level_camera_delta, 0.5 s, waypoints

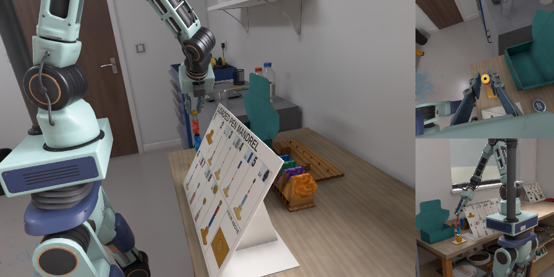R -72 263 912, -16 76 63, 97 2 22, 23. Base. Camera 501, -4 39 92, 100 9 0

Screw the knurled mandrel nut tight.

R501500500499500499515
